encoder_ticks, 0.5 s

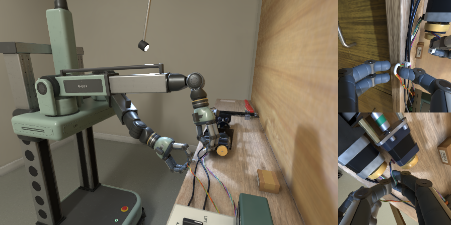R joints -1 93 222 -13 -77 37, 759 -213 918, 28 -22 -93, 77 -53 35, 0, tips 0 -2 144, 12 1 146, -12 2 145. L joints -42 74 168 -69 -32 -100, 692 -242 851, 90 -14 -41, 40 -8 91, 14, tips 0 16 130, 12 -15 131, -12 -15 131. Torso joints 599. Camera 813 -854 1224, -30 92 -27, 95 31 0
2036,3110,222,1895,1168,2465,0,0,-2,144,12,1,146,-12,2,145,1571,2895,168,1258,1680,909,14,0,16,130,12,-15,131,-12,-15,131,599

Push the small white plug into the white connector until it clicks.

2036,3110,222,1895,1168,2464,0,0,5,141,12,-7,142,-12,-5,142,1573,2898,169,1263,1680,902,0,0,7,130,12,-5,131,-12,-5,131,599
